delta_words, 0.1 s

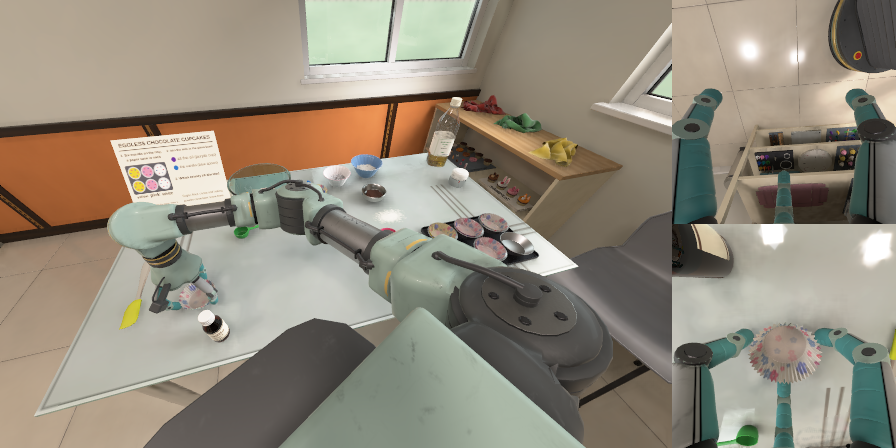R -340 519 279, -1 100 0, -94 -1 35, 77, tips 0 -47 146, 41 23 147, -39 23 147. L -503 407 -446, 0 100 0, 77 0 64, 142, tips 0 82 147, 71 -41 147, -71 -41 147. Base. Head -40 45. Camera 547, 0 70 71, 100 0 0

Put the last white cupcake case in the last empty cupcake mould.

R right 1 up 4 close 3t500501500i498499500m501499500 L right 0 B500500500 E500500
